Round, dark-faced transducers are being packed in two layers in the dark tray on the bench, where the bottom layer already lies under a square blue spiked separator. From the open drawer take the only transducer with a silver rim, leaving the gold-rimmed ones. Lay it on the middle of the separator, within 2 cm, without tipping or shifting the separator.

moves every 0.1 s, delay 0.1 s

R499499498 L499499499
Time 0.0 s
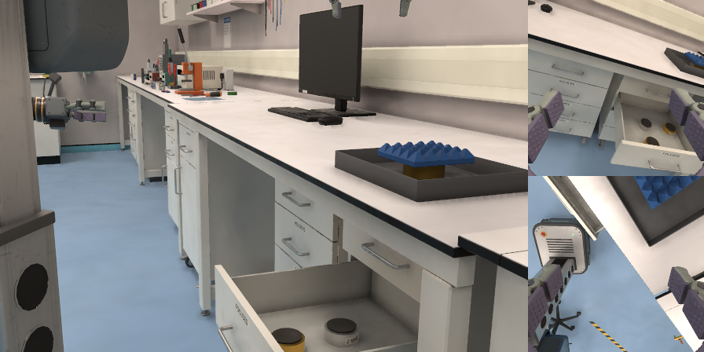C512 R547482515500600500596500470106e532431435 L396535618596507526526467409106e337521523

R499501498 L499500499
R499504498e499503501 L499504499e501505501
R499510499e499508501 L500510499e501511501
R499517499e498515501 L500517499e501519501
R499523499e499521501 L500523499e502524501
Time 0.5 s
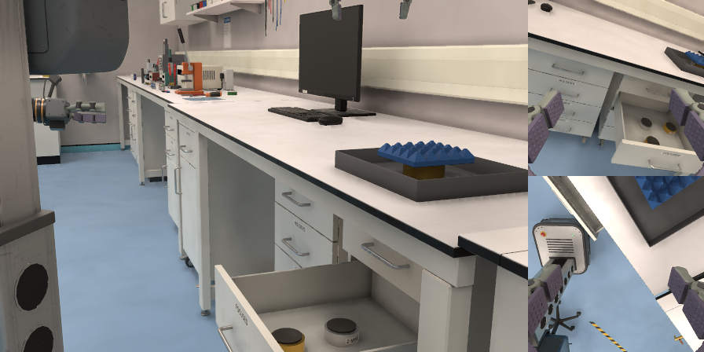C512 R547484515500600500596500470106e532434435 L396537618596507526526467409106e337524523

R499529498e501528501 L499529499e502526502
R499531498e502531501 L499531499e503527502
R499531498e502531501 L499530499e503527502
R499528498e501528501 L500528499e502527502
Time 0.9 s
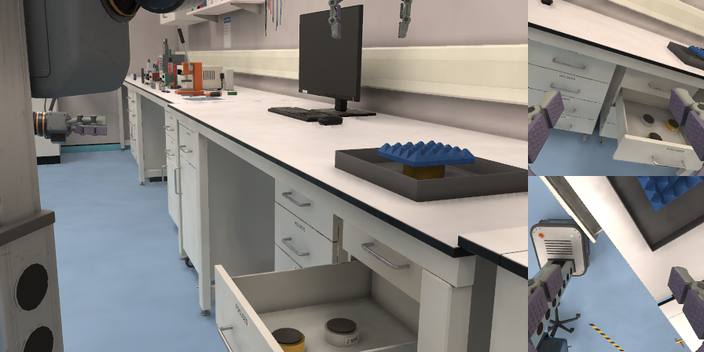C512 R547494515500600500596500471106e533444435 L396547618596507526526467409106e338533523

R499527498e500526501 L499527499e502527501
R499525498e498523501 L499525499e501527501
R499525498e498523501 L499525499e501527501
R499526499e499524501 L499526499e501527501
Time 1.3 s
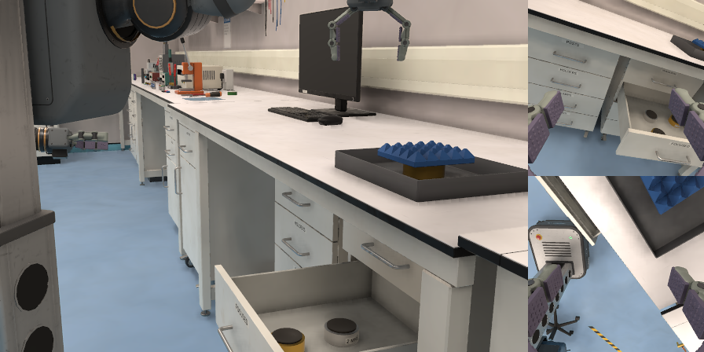C512 R547503515500600500596500471106e533454435 L396556618596507526526467409106e338542523

R500525499e499524501 L499525499e501526501
R500526499e500525501 L500526499e502526502
R500525498e499523501 L500524499e501526501
R499525498e499524501 L500525499e501526501
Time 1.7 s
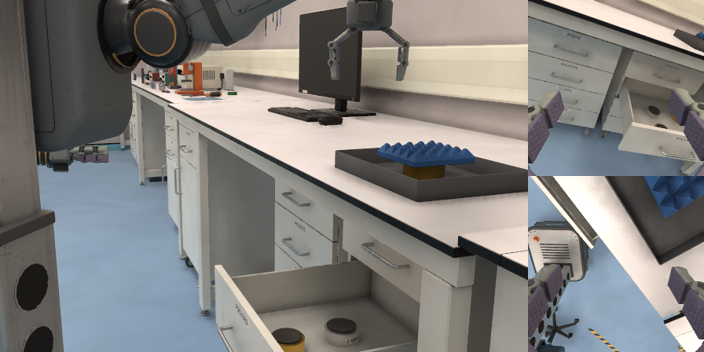C512 R547511515500600500596500470106e533460435 L396564618596507526526467409106e338549523

R499525498e499524501 L499525499e501526501
R499525498e499524501 L499526499e501526501
R499525499e499523501 L499525499e501526501
R499525499e499523501 L499525499e501526502
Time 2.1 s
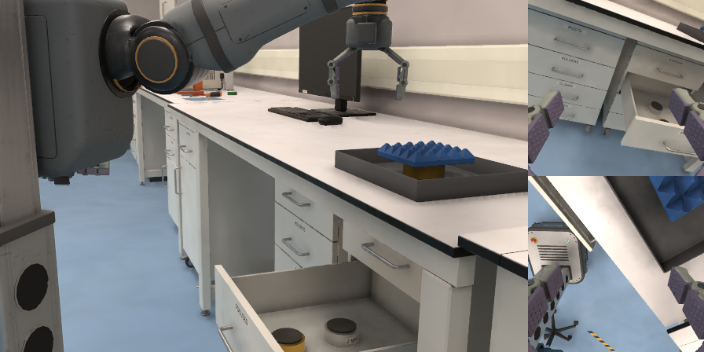C512 R547521515500600500596500470106e533471435 L396574618596507526526467409106e338560523

R499524499e499523501 L499524500e501526501
R499525498e499524501 L499525500e501526501
R499525498e499524501 L500524499e501527501
R499522498e497520501 L500522499e500527501
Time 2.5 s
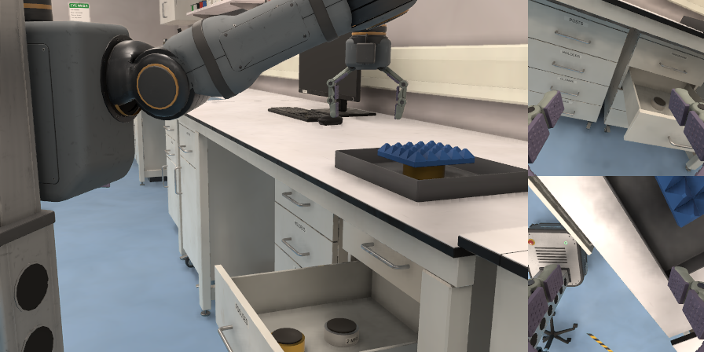C512 R547529515500600500596500470106e533480435 L396583618596507526526467409106e338568523

R499517499e496515502 L500517499e499524500
R499511499 L499510499e499516501
hold
L499501499
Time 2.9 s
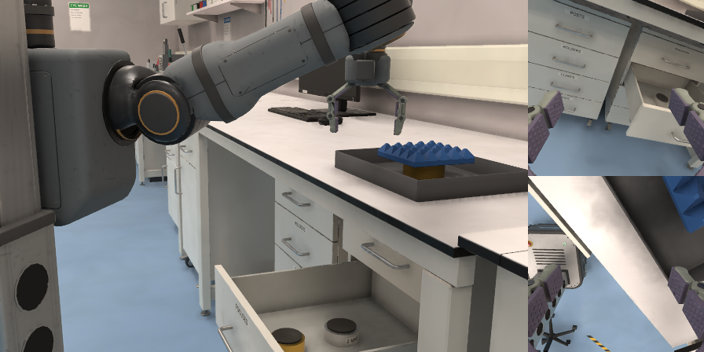C512 R547535515500600500596500470106e532484435 L396588618596507526527467410106e337575523

hold
hold
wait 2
R496501499501503499500
R493503499501507497500
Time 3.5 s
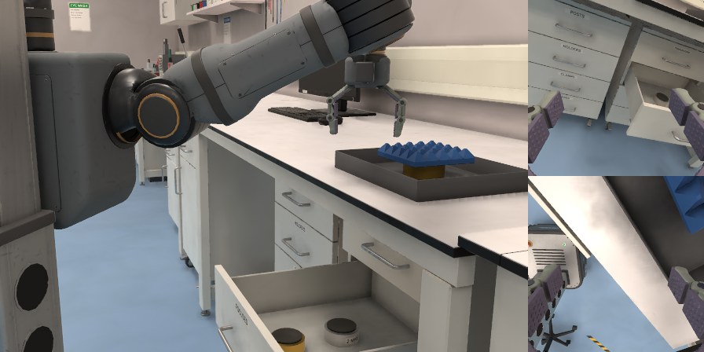C512 R547535515500600500596500470106e532484435 L396589618596507526526467409106e337575523

R487507499501512495500
R483510499502517493500
R479513500503520493500
R478514500504522493500
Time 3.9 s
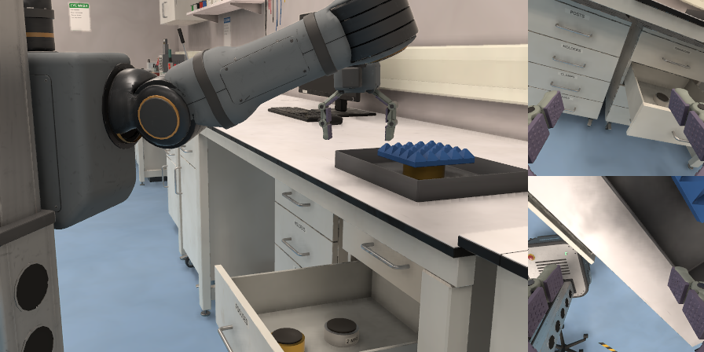C512 R542539516507600501589494454106e534489434 L396589618596507526526467409106e337575523

R477515499504522493500
R477515499505522494500
R477516499506522494500
R477518499507522495500
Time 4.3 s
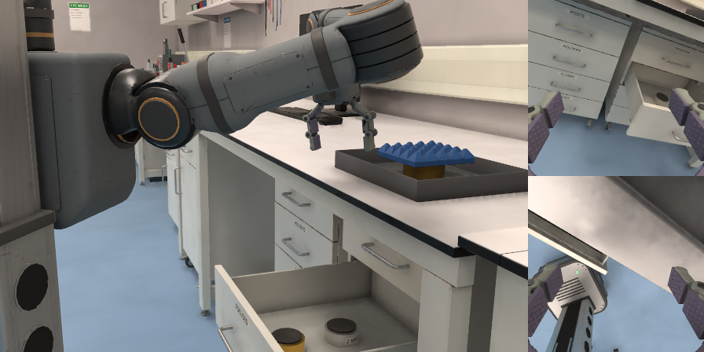C512 R534544516516599503573491433106e536496434 L396589618596507526526467409106e337575523

R476519499508522496500e511540507
R476521500508522497500e509547508
R476524501509522498500e507543510
R476528503510521499500e505529508
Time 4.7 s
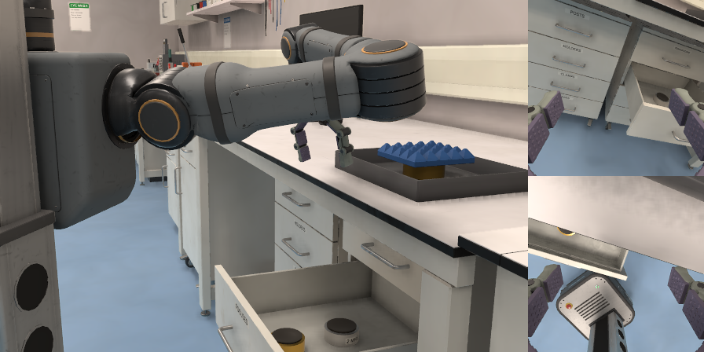C512 R526551517522597508553495416106e539510436 L396589618596507526526467409106e337575523

R476535506511520499500e501514503
R477542508512517500500e501525505
R481547510511512501500e499554506 Le501500501
R485550513510506501500e490589507
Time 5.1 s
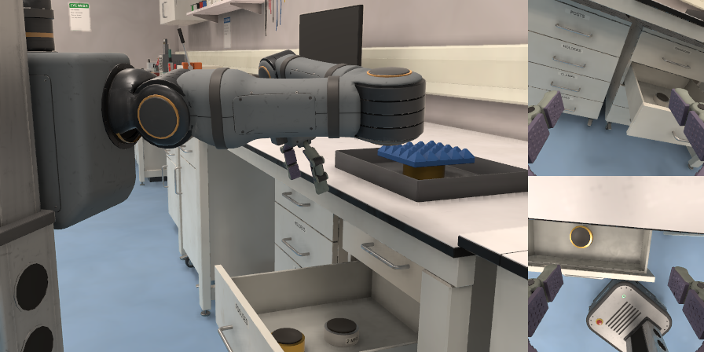C512 R519564519525596515535506406106e540519438 L396589618596507526526467410106e337575523

R490553515509501500500
R493557517509498500500
R497560518507495499500
R500563519506492498500
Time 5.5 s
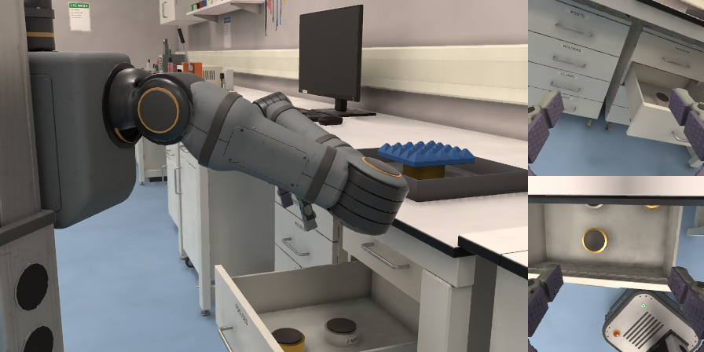C512 R517581525524594524535515407106e534545439 L396589618596507526527467410106e337575523

R505564520505490496500
R509565520503488494500
R513564520502487493500
R515564522501486492500
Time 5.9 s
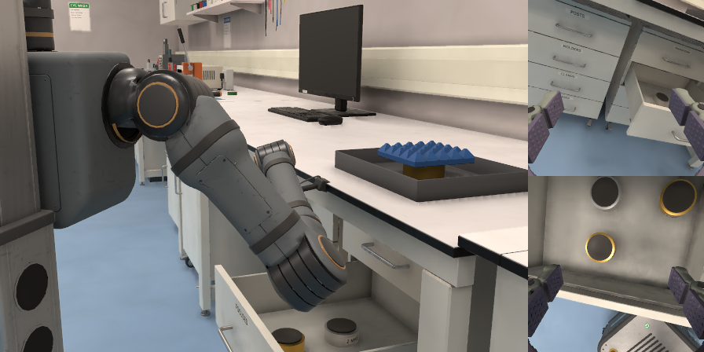C512 R518602532524592532545518413106e514572437 L396589618596507526527467410106e337575523

R518563524500485490500
R519562525500485489500
R521560526499485488500
R522559527498485488500
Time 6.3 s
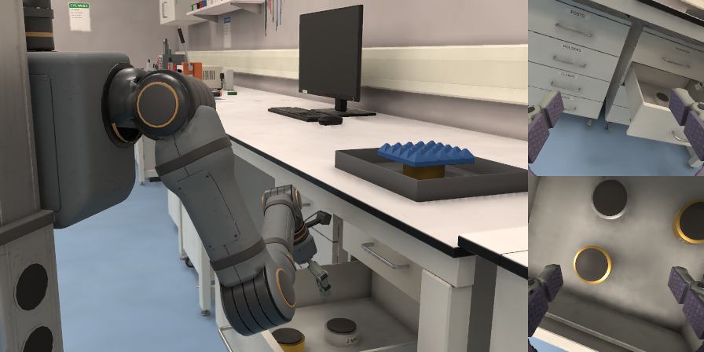C512 R525626541529589536562511422106e494585441 L396589618596507526527467410106e337575523

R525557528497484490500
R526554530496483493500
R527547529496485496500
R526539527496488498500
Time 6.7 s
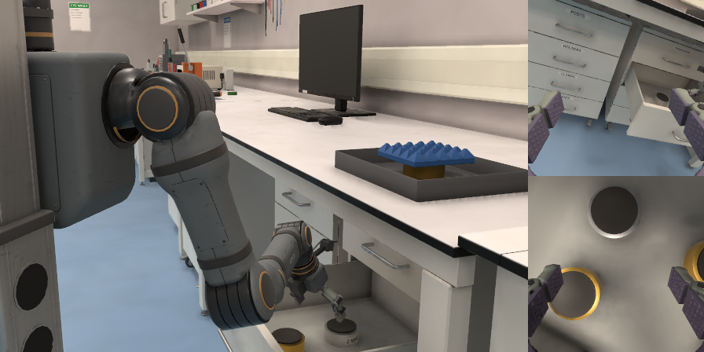C512 R534645551530588537575502434106e490587453 L396589618596507526527467410106e337575523

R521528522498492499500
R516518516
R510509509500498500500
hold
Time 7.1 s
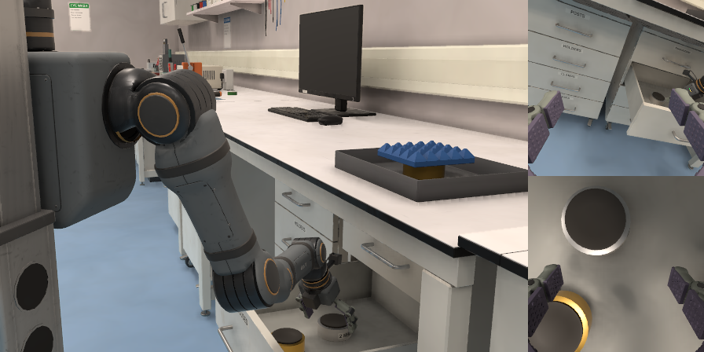C512 R539653557528589537579500439106e492586462 L396589618596507526527467410106e337575523

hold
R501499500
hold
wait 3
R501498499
